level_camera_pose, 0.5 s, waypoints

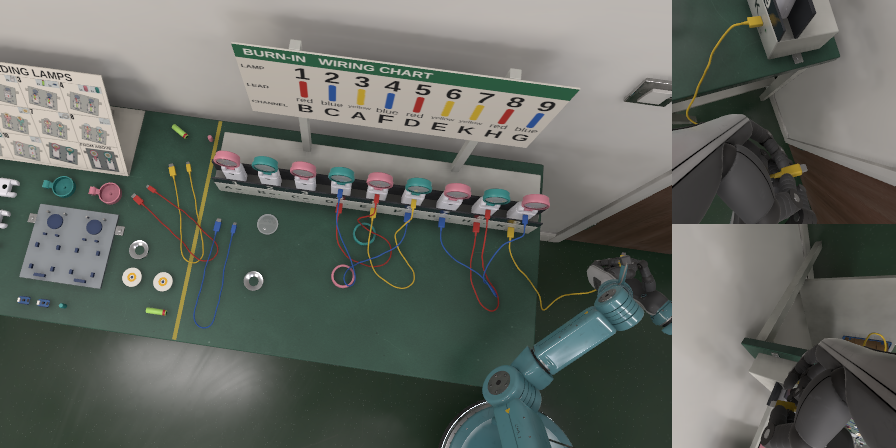R 678 1226 228, -48 -39 79, -39 89 21, 14, tips 16 26 106, 17 67 108, 6 44 77. L 680 1230 216, 83 36 43, 48 -85 -22, 1, tips 18 -35 106, 20 -56 108, 6 -46 62. Base. Camera 1357, 1 97 24, 100 -1 0
R670807307452461579461589521014t500500500i500500500m500500500 L670807304583536543548415478001t500500500i500500500m500500500 B500500500

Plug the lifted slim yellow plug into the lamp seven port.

R674810300453460579461589521011t501502501i500499500m500500497 L642796308568554550569431480000t500496498i499505497m500501501
